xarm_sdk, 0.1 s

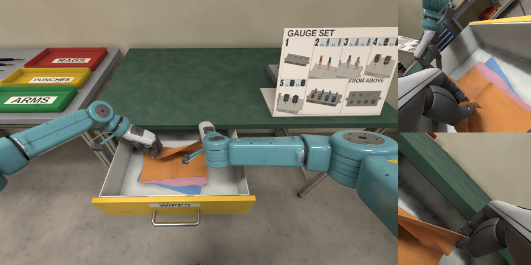R 574 -21 802, 32 1 -95, 94 9 31, 0, tips 15 45 123, 23 51 126, 5 45 124. L 525 175 782, 0 -10 -100, -1 100 -10, 0, tips 16 -45 123, 17 -58 126, 5 -52 123. Base. Head 0 49. Camera 166 0 1311, 66 0 -75, 0 -100 0
right.set_servo_cartesian([574.0, -20.9, 802.3, 161.7, 1.3, 95.1])
right.set_gripper_position(0)
right.move_thumb(14.6, 44.7, 123.1)
right.move_index(22.7, 51.0, 125.9)
right.move_middle(5.0, 44.7, 124.2)
left.set_servo_cartesian([525.4, 175.3, 781.5, -174.5, -0.1, -179.7])
left.set_gripper_position(0)
left.move_thumb(16.3, -45.3, 122.6)
left.move_index(16.9, -58.4, 126.2)
left.move_middle(4.5, -52.5, 123.4)
base.move(0.0, 0.0, 0.0)
head.move(0.0, 48.7)

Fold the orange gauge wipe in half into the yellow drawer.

right.set_servo_cartesian([570.0, -20.9, 802.3, 161.7, 1.3, 95.1])
right.move_thumb(19.1, 68.5, 110.4)
right.move_index(18.4, 29.3, 115.2)
right.move_middle(4.9, 37.1, 119.4)
left.set_servo_cartesian([522.4, 176.3, 780.5, -174.5, -0.1, -179.7])
left.move_thumb(18.8, -67.6, 111.4)
left.move_index(19.5, -36.9, 117.8)
left.move_middle(4.9, -46.5, 120.4)
